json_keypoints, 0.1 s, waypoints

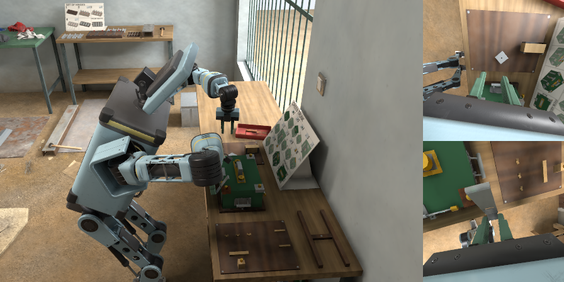R 377 -137 129, 15 -17 -97, 4 -98 18, 21. L 456 270 172, 0 1 -100, 99 -12 0, 34. Base. Camera 352 -1317 1089, 1 85 -52, 100 -2 0
{"right": {"points": [358.7, -116.5, 245.5, 376.2, -116.9, 125.0, 377.7, -156.9, 132.3]}, "left": {"points": [456.0, 268.4, 291.6, 483.1, 266.3, 171.7, 429.8, 272.9, 171.5]}, "base": [0.0, 0.0, 0.000]}

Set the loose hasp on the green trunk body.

{"right": {"points": [340.6, -85.8, 238.6, 370.8, -96.4, 122.6, 371.3, -116.5, 126.3]}, "left": {"points": [455.8, 268.9, 291.3, 483.0, 266.7, 171.5, 429.7, 272.9, 171.2]}}
